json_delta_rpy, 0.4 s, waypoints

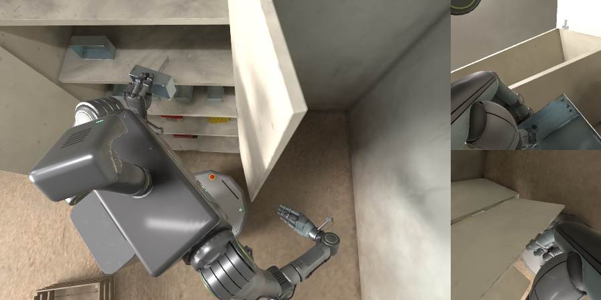R 339 -317 782, -38 92 4, 24 14 -96, 114, tips 18 -13 147, 25 124 148, 5 125 149, -15 125 145, -33 123 122. L 248 419 1225, 87 47 15, 10 12 -99, 0, tips 18 -48 147, 28 -63 149, 7 -63 148, -12 -51 66, -26 -50 60. Camera 182 -205 1994, 12 25 -96, 75 -65 -8

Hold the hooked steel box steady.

{"right": {"position": {"x": -75.7, "y": 62.7, "z": -68.9}, "rotation": {"roll": 5.5, "pitch": 11.8, "yaw": -9.3}}, "left": {"position": {"x": -58.2, "y": -118.4, "z": -76.4}, "rotation": {"roll": 2.5, "pitch": 5.0, "yaw": -25.1}, "thumb": {"thumb_x": 2.3, "thumb_y": -22.4, "thumb_z": -9.3}, "index": {"index_x": -3.5, "index_y": 11.5, "index_z": -4.8}, "middle": {"middle_x": -0.4, "middle_y": 9.7, "middle_z": -5.5}, "ring": {"ring_x": 0.2, "ring_y": 0.4, "ring_z": 0.4}, "little": {"little_x": 0.5, "little_y": 0.0, "little_z": 0.0}}}
